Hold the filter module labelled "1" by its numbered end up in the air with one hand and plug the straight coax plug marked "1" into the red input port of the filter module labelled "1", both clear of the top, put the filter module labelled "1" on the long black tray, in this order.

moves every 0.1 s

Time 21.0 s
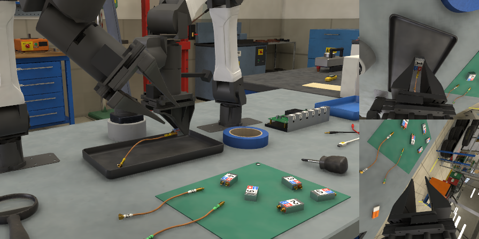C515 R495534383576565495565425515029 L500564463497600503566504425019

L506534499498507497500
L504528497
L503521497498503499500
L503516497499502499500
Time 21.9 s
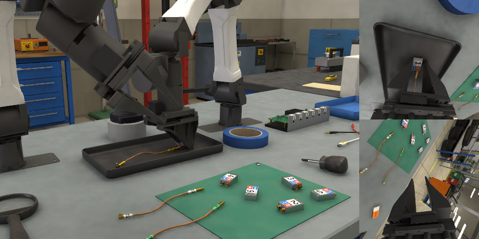C515 R495534383576565495565425515029 L502574463501600501562500421037

L501492503
L501483505502500501504
L503472507503500500500
L505462507
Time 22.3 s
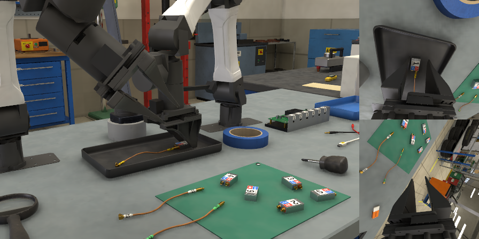C515 R495534383576565495565425515029 L503571465503600504562502421042

L507451506501501501500
L510445508
L512443511500501501500
L513444511499500501503
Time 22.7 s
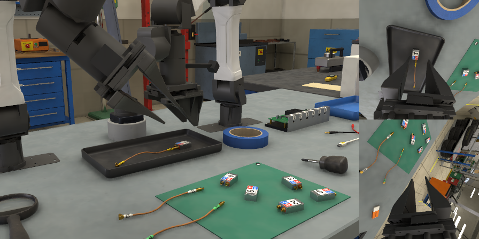C515 R495534383576565495565425515029 L505557465501600501561501421042

L512451510499500501500
L510460507499500501500
L508473505
hold
